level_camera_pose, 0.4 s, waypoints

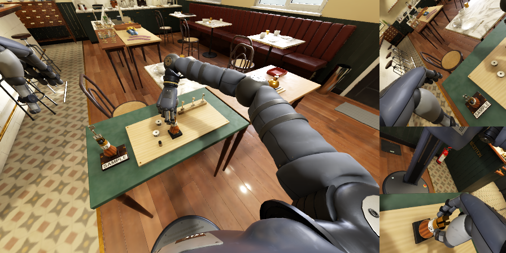R -75 397 408, -1 100 -1, -21 -1 -98, 25, tips 16 26 124, 24 65 125, 7 67 125, -10 40 66, -22 39 59. L -332 163 255, 0 100 0, 30 0 -95, 96, tips 15 12 123, 21 -106 124, 4 -106 125, -13 -107 122, -28 -104 102. Base. Camera 1336, 0 74 67, 100 0 0
R481599352499600499479499402025t500500500i500500500m500500500r500500500l500500500 L417541314500600500530500405096t500500500i500500500m500500500r500500500l500500500 B500500500

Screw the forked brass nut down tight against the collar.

R481599352500600499496499400022t500498500i500498500m500494500
